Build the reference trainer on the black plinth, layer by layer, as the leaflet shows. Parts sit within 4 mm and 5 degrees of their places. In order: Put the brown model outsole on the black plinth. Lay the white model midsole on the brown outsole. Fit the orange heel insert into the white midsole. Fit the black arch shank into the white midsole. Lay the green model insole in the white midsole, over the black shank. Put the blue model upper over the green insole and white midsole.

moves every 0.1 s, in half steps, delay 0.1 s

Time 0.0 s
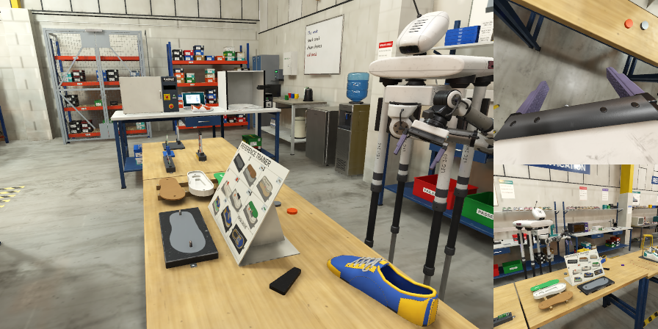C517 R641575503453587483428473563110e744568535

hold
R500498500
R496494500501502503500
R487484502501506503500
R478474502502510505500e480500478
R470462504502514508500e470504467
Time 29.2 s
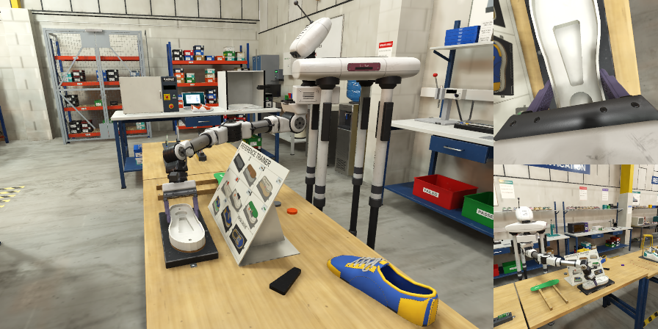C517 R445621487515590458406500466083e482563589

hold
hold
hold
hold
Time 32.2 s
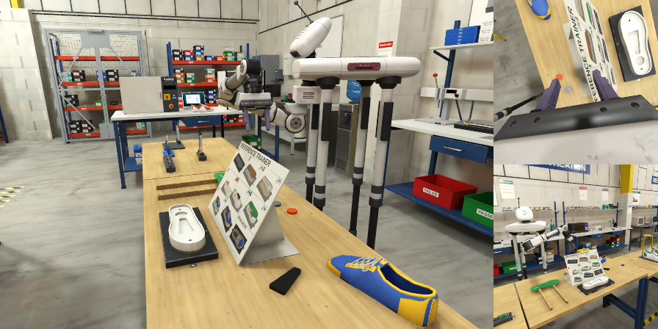C517 R518551519509590457403499477062e475526622

R592556529
R583574525502504498500
R567592521502506498500
R555600519
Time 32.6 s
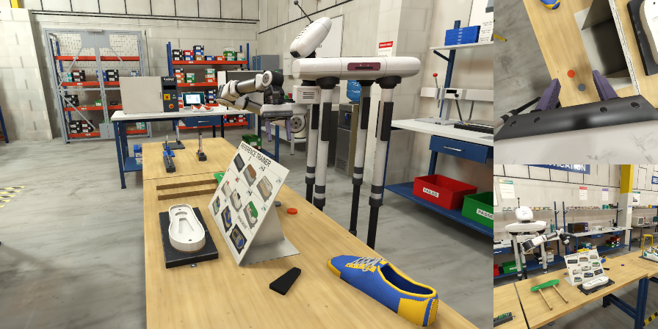C517 R533565524508590458402500481062e476525621

R544606514500502500500
R533610509500502500500
R523614507e491540477
R515614506500502500500
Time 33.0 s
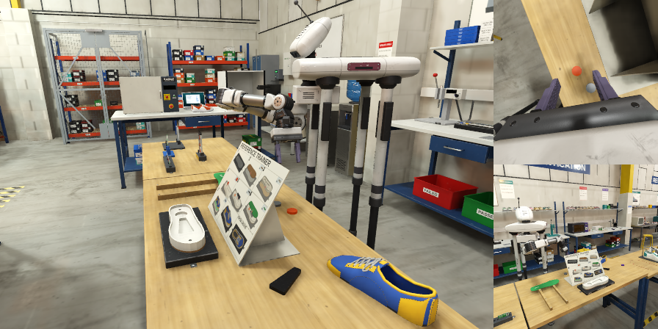C517 R541591526507590458402500483062e474531617

R510616502
R504614499
R501602496
R499582494
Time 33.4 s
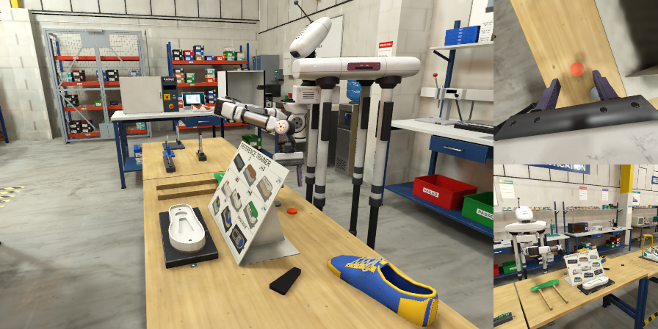C517 R542611526507590458401500483062e473541612

R497554493
R499530494
R499512496
hold
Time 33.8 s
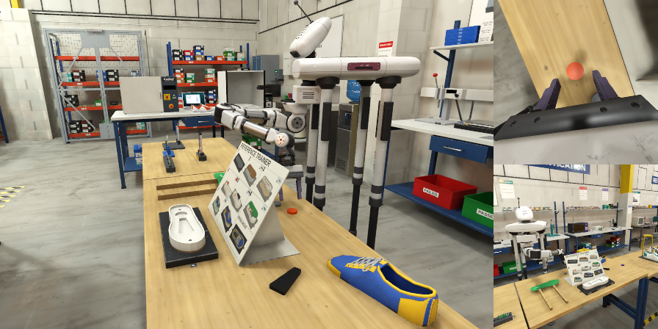C517 R542619525507590457401500483062e473546610

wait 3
R501506496
R502516492
R505526487
R506530483500502500500
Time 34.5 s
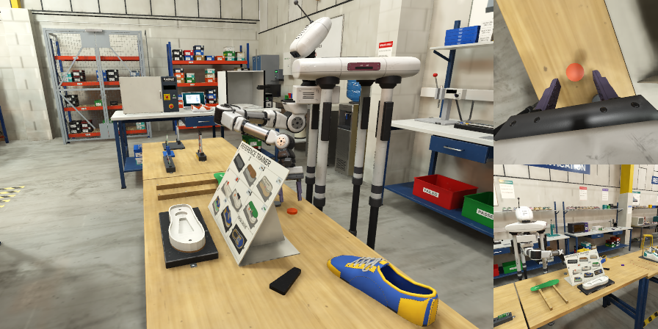C517 R542621524507590457401500483062e473548608

R506530483
R503528486
R502518492
R501510496
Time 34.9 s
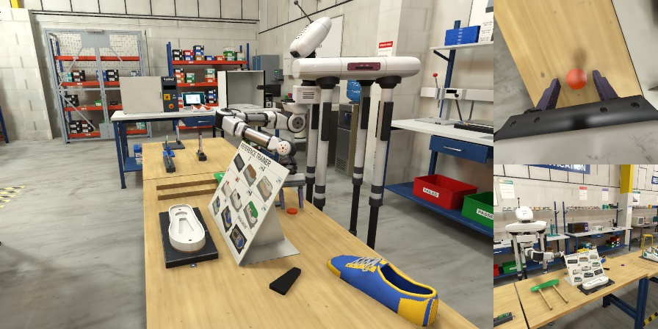C517 R543627520507590457401500484062e474552604

hold
hold
R500500500500500500469
hold
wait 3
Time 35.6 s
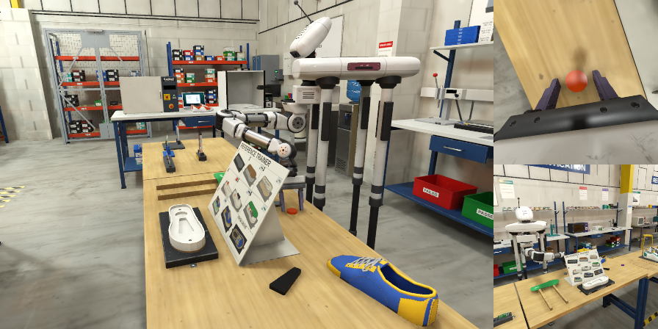C517 R543628520507590457401500484062e474552604

hold
hold
hold
hold
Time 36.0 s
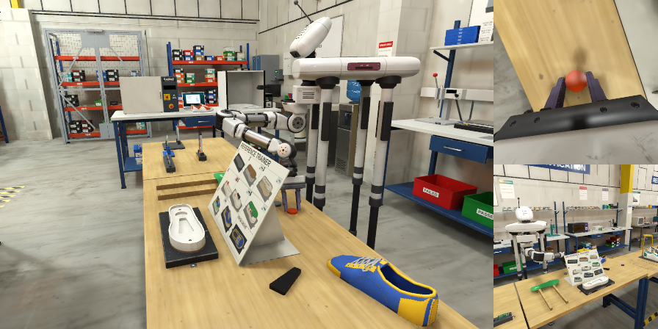C517 R543628520507590457401500484039e474552604

hold
R500492500
R498480500
R498460502
R495442503
R489416502500502500500
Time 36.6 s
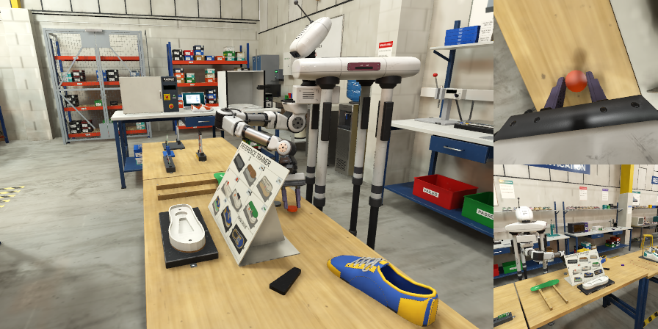C517 R542620520507590457401500484039e474548606

R483398502500504498500
R479390501500504498500
R475390501500504500500
R471390500500506500500
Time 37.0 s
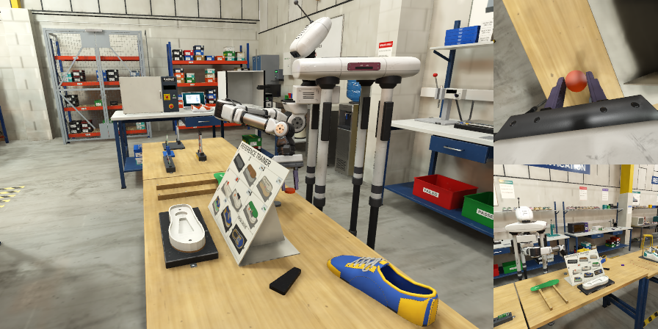C517 R538598521506590457401500487039e474537613

R469390499500508500500
R464392496500508500500
R461394493500508500500e504476517
R453398489500510500500e500496508
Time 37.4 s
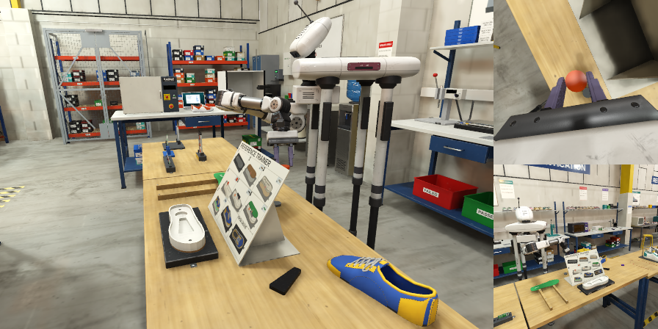C517 R532578520504590457400500492039e475528618

R445404488500510500500e501494506
R432414483500510500500
R421424478500512500500
R408448473500512500500
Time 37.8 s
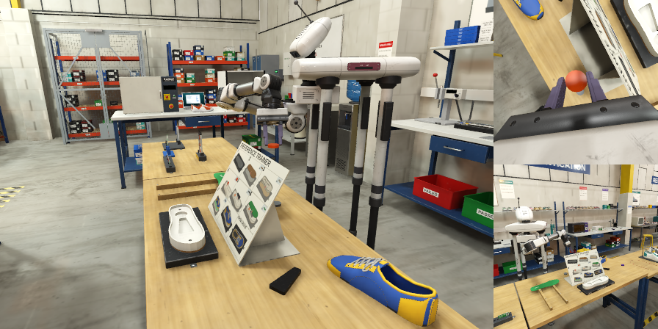C517 R519559517501590457400500499039e476526619

R398472469500512500500
R395500468500512502500
R395522468500512502500
R400544469500512502500
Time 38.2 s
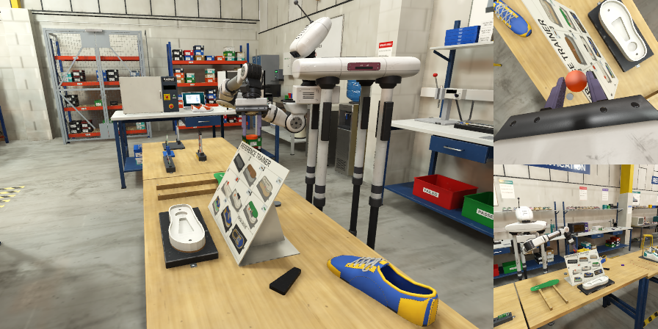C517 R499554511497590457400500507039e475527619

R404556472500510502500
R410566473500510500500
R413570476498508500500
R419576477498508502500
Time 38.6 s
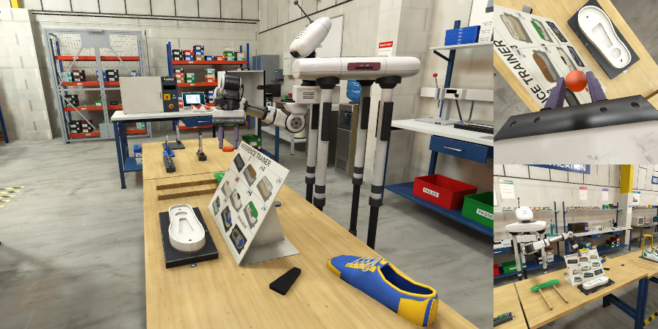C517 R479566505494591458401501515039e473535617

R420578480500508502500
R424582481500508502500
R424584483500508500500
R428586484500508500500
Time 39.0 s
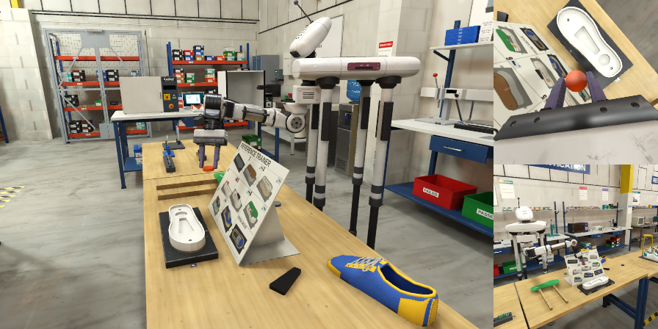C517 R460585500491590458402500521039e472544614

R430586484500506502500
R433590487500506502500
R437590488
R451582491498504500500
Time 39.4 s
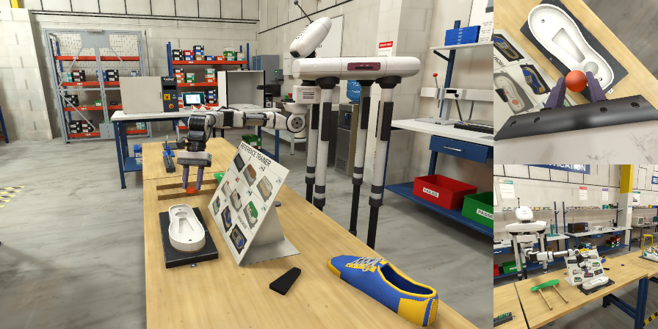C517 R447601498490590459403500525039e472555610

R462570495
R478546497
R490526498
R498510500
